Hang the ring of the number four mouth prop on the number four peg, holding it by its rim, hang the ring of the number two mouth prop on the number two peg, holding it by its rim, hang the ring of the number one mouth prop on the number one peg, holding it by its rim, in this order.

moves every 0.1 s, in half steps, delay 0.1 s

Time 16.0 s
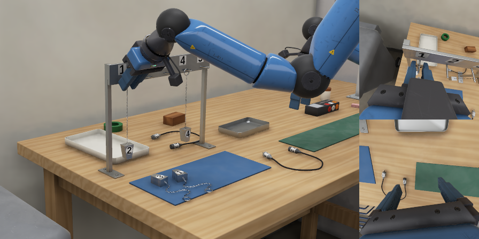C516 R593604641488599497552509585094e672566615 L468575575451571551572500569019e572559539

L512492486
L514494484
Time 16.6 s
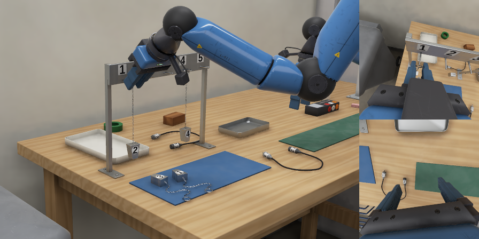C516 R593604641488599497552509585094e672566615 L472573571451571551572500569019e575561537

L530500504
L532498515
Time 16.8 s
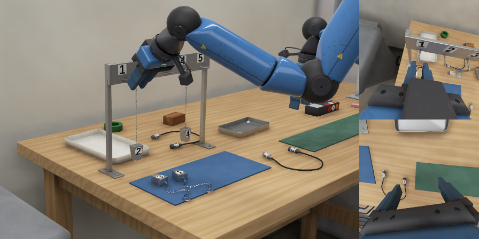C516 R593604641488599497552509585094e672566615 L474573570451571551572500569019e577562537

L531498521
L529498524
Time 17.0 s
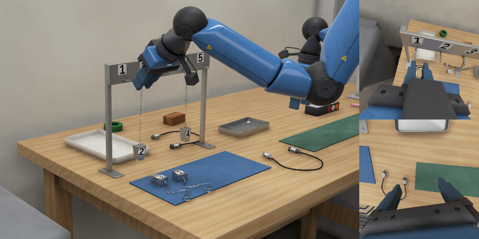C516 R593604641488599497552509585094e672566615 L478573571451571551572500569019e580563537

L529500524
L527498526
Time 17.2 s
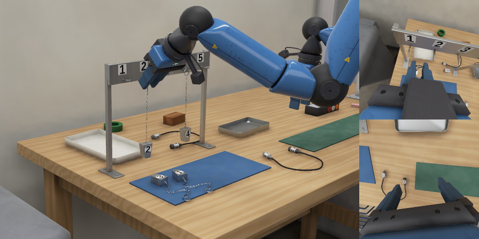C516 R593604641488599497552509585094e672566615 L481573574451571551572500569019e582564538

L525498524
L520498517
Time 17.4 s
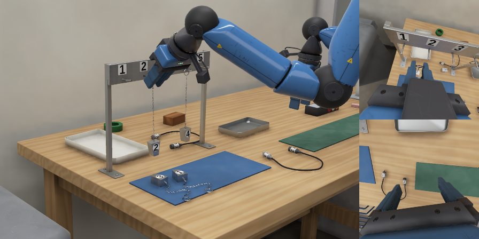C516 R593604641488599497552509585094e672566615 L484573577451571551572500569019e585565538

L515500510
hold
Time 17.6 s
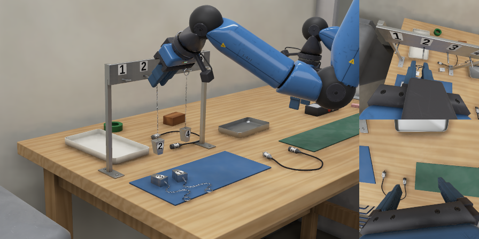C516 R593604641488599497552509585094e672566615 L486573579451571551572500569019e587565539

L502498502
hold
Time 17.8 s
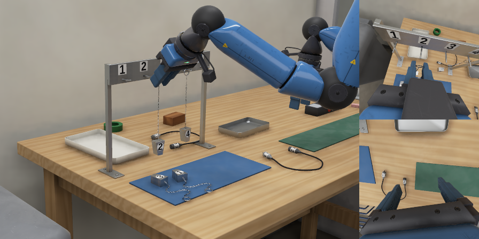C516 R593604641488599497552509585094e672566615 L487573580451571551572500569019e587566539

hold
hold
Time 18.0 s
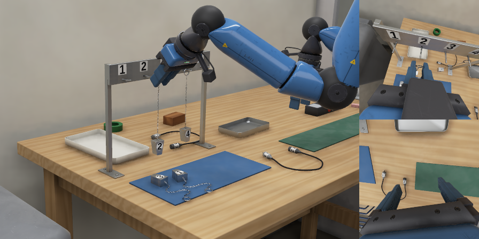C516 R593604641488599497552509585094e672566615 L487573580451571551572500569019e587565539

hold
hold
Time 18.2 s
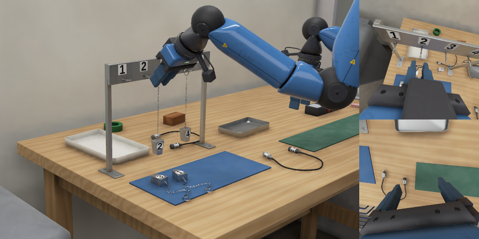C516 R593604641488599497552509585094e672566615 L487573580451571551572500569019e587565539

hold
hold
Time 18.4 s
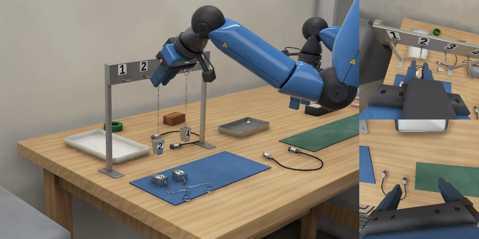C516 R593604641488599497552509585094e672566615 L487573580451571551572500569019e587565539

hold
hold
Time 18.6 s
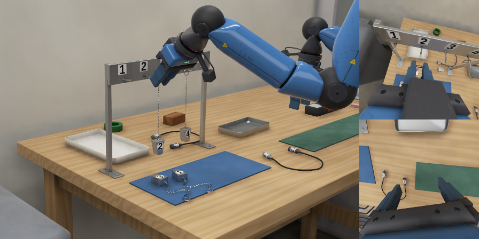C516 R593604641488599497552509585094e672566615 L487573580451571551572500569019e587565539

L498498502
L495496505
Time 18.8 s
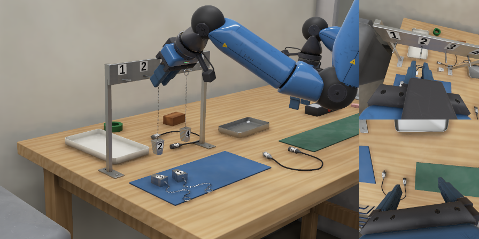C516 R593604641488599497552509585094e672566615 L487573580451571551572500569019e587565539

L493496509
L488496512
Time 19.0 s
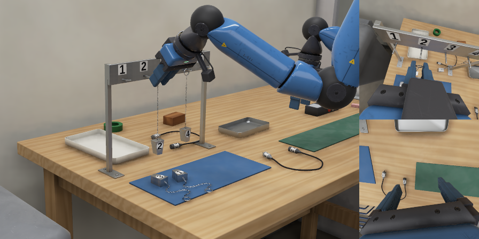C516 R593604641488599497552509585094e672566615 L486573580451571551572500569019e587565539

L488498514
L488498514
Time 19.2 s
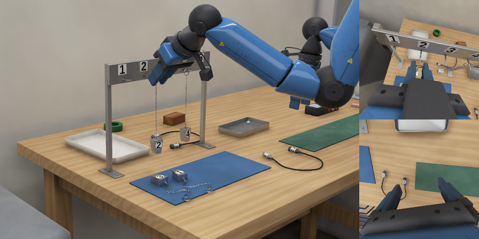C516 R593604641488599497552509585094e672566615 L485573582451571551572500569019e585565540

L486500514
L486502514
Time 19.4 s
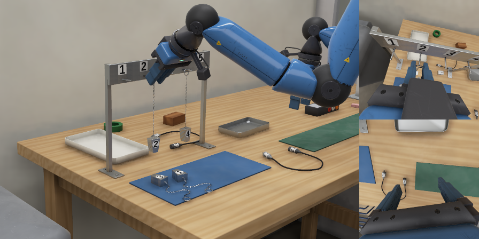C516 R593604641488599497552509585094e672566615 L483573583451571551572500569019e584564540

L490504513
L493502509
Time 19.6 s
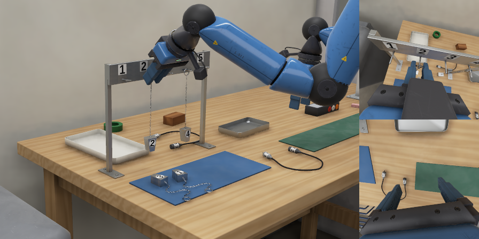C516 R593604641488599497552509585094e672566615 L482573585451571551572500569019e582564541

L495502505
L498504502
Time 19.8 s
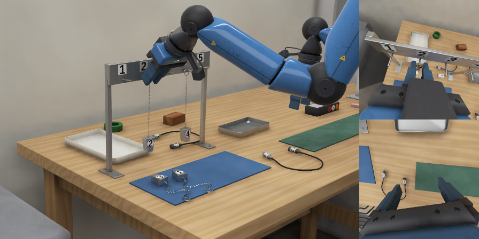C516 R593604641488599497552509585094e672566615 L481574586451571551572500569019e582563542

hold
hold
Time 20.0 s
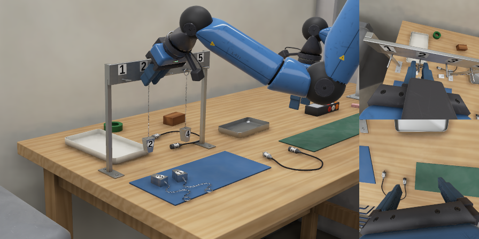C516 R593604641488599497552509585094e672566615 L480574587451571551572500569019e582563542

hold
hold
hold
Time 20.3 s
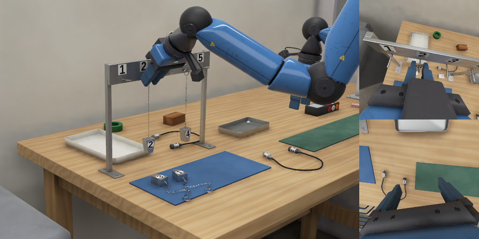C516 R593604641488599497552509585094e672566615 L480575587451571551572500569019e582563542

hold
L500498500500500500527
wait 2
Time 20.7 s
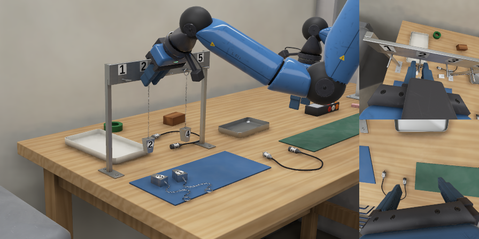C516 R593604641488599497552509585094e672566615 L480575587451571551572500569019e582563542

hold
hold
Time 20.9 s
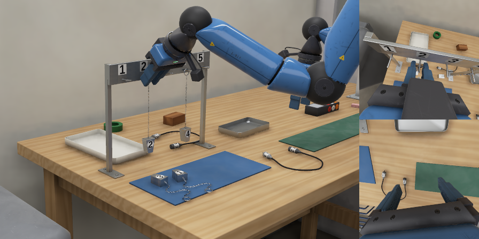C516 R593604641488599497552509585094e672566615 L480574587451571551572500569026e581563542

hold
hold
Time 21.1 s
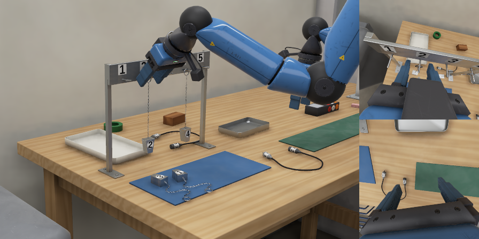C516 R593604641488599497552509585094e672566615 L480574587451571551572500569046e581563542

hold
hold
L509500493
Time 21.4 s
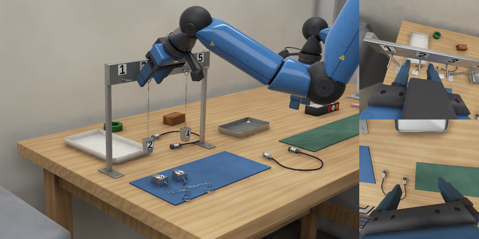C516 R593604641488599497552509585094e672566615 L480574587451571551572500569046e581563542

L519500482
L531500468502498498500
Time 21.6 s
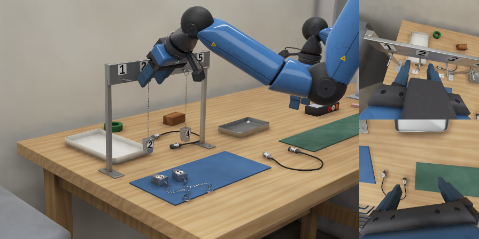C516 R593604641488599497552509585094e672566615 L482574586451571551572500569046e582564541

L540504457505496495494
L542512459510486487500
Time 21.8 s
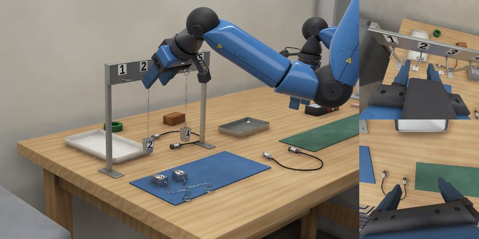C516 R593604641488599497552509585094e672566615 L485575581451571551572498570046e585565540

L537518467517476480500
L532526474524466471500
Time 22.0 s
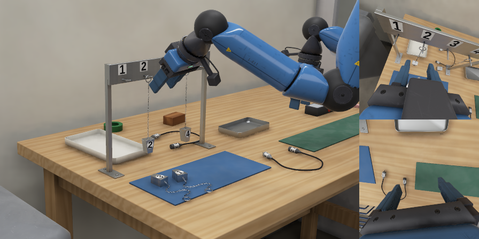C516 R593604641488599497552509585094e672566615 L490576577452571551566491574046e590566538

L529532478529460466500
L527534482529458464500
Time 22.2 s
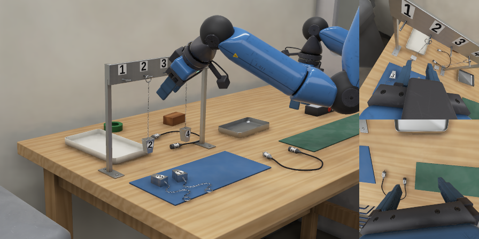C516 R593604641488599497552509585094e672566615 L493579574453571552553476581040e594567537

L527532482529458464500
L527532482530456462500
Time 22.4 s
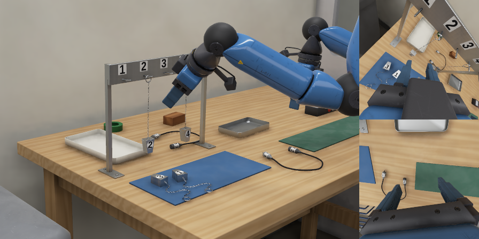C516 R593604641488599497552509585094e672566615 L496583572455572553535460585040e597568536

L525530481528456461500
L523530481527456463500
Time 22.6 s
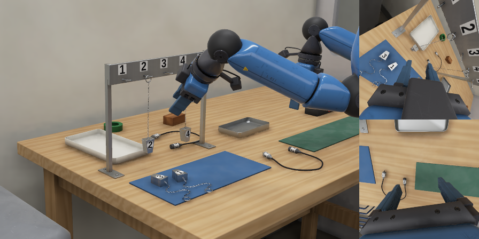C516 R593604641488599497552509585094e672566615 L499587570456572553513447583040e600569536

L523530481527456463500
L523530481528456461500
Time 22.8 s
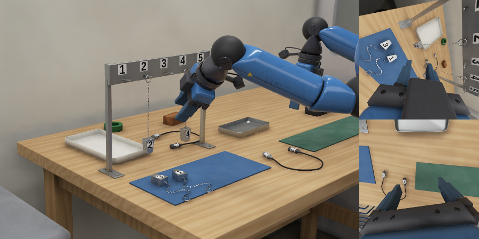C516 R593604641488599497552509585094e672566615 L502590568457573554491438578040e603569535

L521528483528456461500
L519530480525456463500
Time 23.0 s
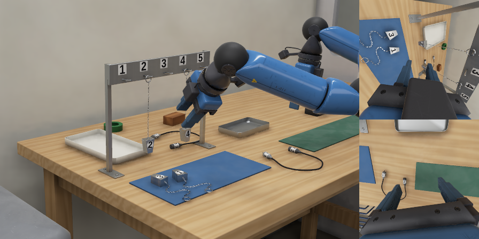C516 R593604641488599497552509585094e672566615 L504593566459573555469433567040e605569535

L519530478525456463500
L519530478526456461500
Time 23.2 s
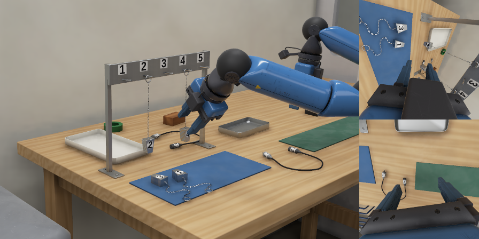C516 R593604641488599497552509585094e672566615 L506597564460574555449433553040e608569535

L519530478524456461500
L517530478524456461500
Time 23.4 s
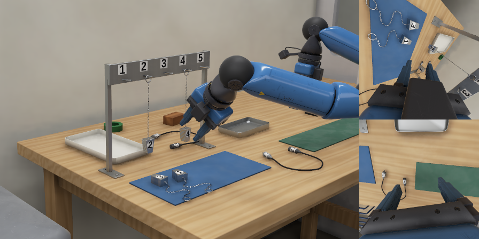C516 R593604641488599497552509585094e672566615 L509600561462574556431437536040e609570535

L517530478524456461500
L517532476524456461500
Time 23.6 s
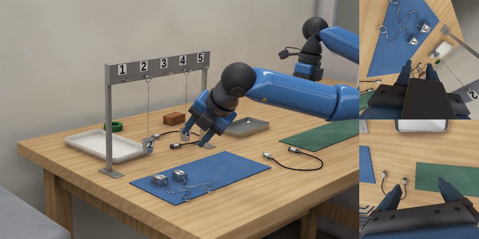C516 R593604641488599497552509585094e672566615 L510604559464574556418446518040e610570534

L517532476522456461500
L518534474522456461500
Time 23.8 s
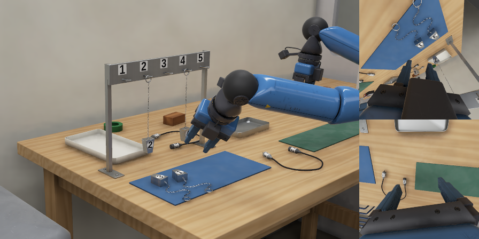C516 R593604641488599497552509585094e672566615 L512607556465575557409459498040e611570534

L518538474521456463500
L519542476517460466500
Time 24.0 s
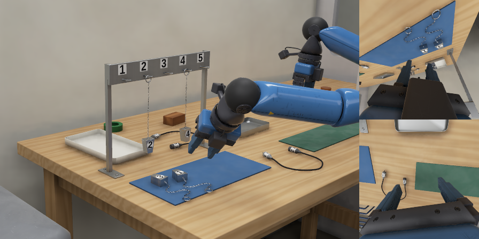C516 R593604641488599497552509585094e672566615 L514611553467575558406474480040e612570534

L519540478514466470500
L517536482511474477500
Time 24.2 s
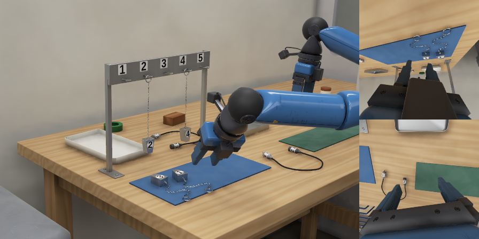C516 R593604641488599497552509585094e672566615 L516616551468575558407488464040e613570535

L512530486508482485500
L507524493505490491500
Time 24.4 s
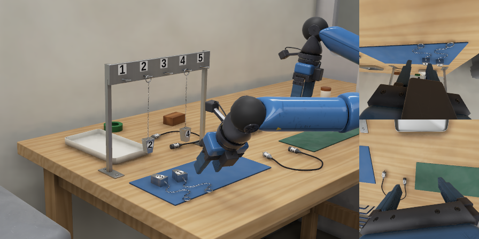C516 R593604641488599497552509585094e672566615 L518620549469575558410497456040e614570535

L504516499501496496500
L502508500
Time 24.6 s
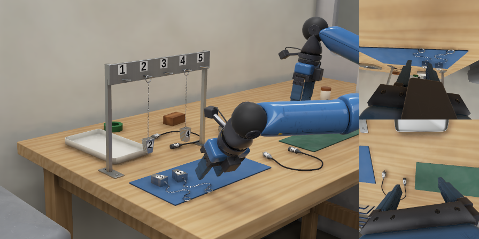C516 R593604641488599497552509585094e672566615 L519622548469575558412500453040e614570535

L500502500500500500500
L500500500
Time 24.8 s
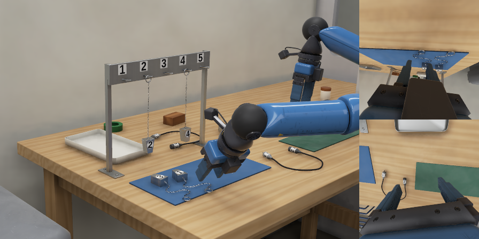C516 R593604641488599497552509585094e672566615 L519623549469576558412500453040e614570535

hold
L500502500500498500488
L498510498500494500500
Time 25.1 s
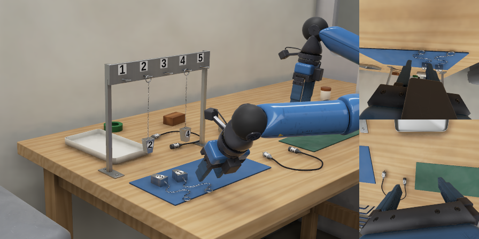C516 R593604641488599497552509585094e672566615 L519623549469575558412500453040e614570535

L498522498500490500500
L498526498500488500500
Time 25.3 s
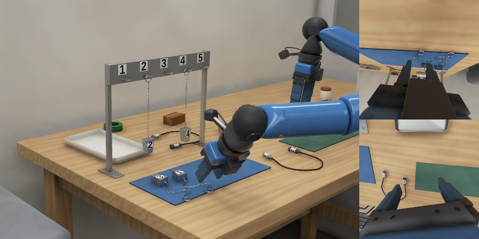C516 R593604641488599497552509585094e672566615 L519624548468575557413500451040e614570535

L498524500500488500500
L500520500
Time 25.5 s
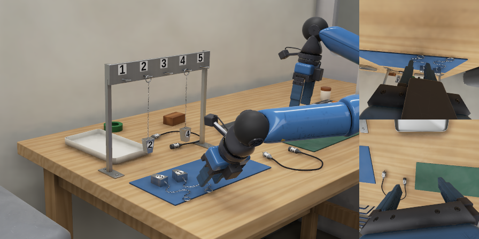C516 R593604641488599497552509585094e672566615 L518627548465575556415501447028e615570535

L500514500
hold
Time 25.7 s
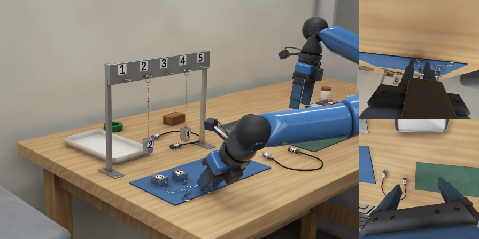C516 R593604641488599497552509585094e672566615 L518630548464575555417501445028e616570535

L500502500
hold
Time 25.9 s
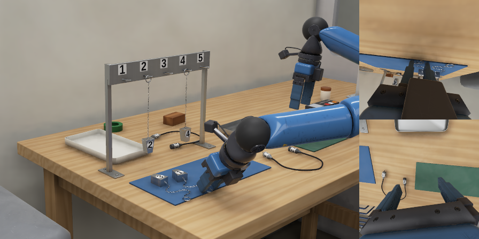C516 R593604641488599497552509585094e672566615 L518630548464575555417500445028e615570535

hold
L500502500498500500496
hold
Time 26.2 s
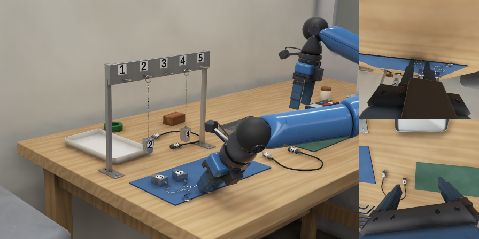C516 R593604641488599497552509585094e672566615 L518630548464575555417500445028e615570535

L500502500500500500496
hold
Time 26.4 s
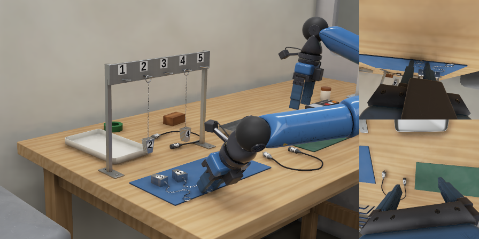C516 R593604641488599497552509585094e672566615 L518630548464576554417500445028e616570535

hold
L500502500500500500496
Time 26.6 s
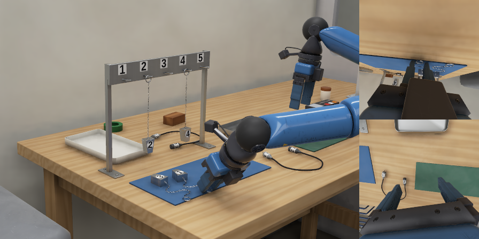C516 R593604641488599497552509585094e672566615 L518630548463575555417500445024e615570535

hold
L500502500500500500496
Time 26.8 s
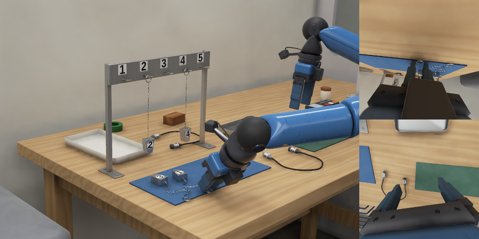C516 R593604641488599497552509585094e672566615 L518630548463575555417500445020e616570535

hold
L500502500500500498496
L500502500500500498505
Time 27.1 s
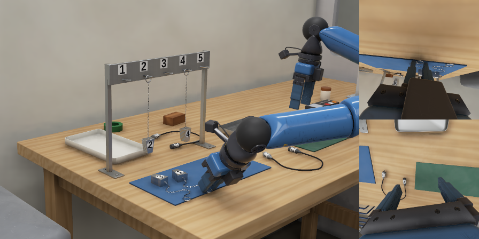C516 R593604641488599497552509585094e672566615 L518630548463575555417500445019e616570535

hold
hold
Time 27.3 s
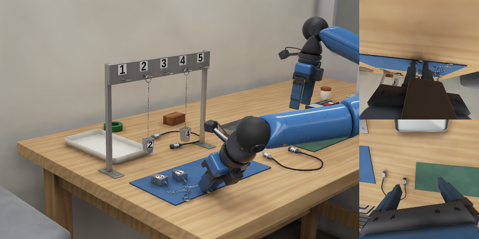C516 R593604641488599497552509585094e672566615 L518630548464575555417500445019e615570535

L500490502500500500492
L497474504500502502500
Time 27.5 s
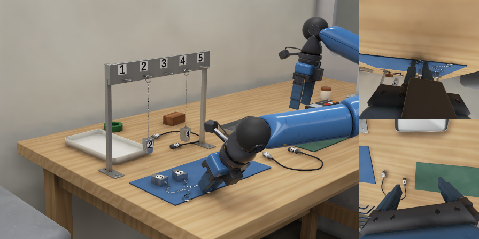C516 R593604641488599497552509585094e672566615 L518630548464575555417500445019e615570535

L488446512497510508500
L479422523492520513500
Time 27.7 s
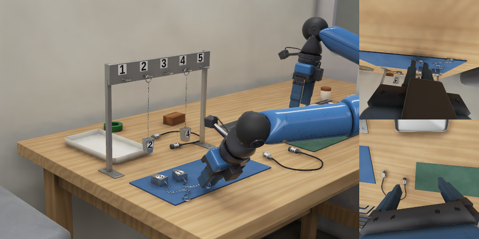C516 R593604641488599497552509585094e672566615 L518626549464575555416499446019e616570535

L465408535486532524500
L453406546483542532500
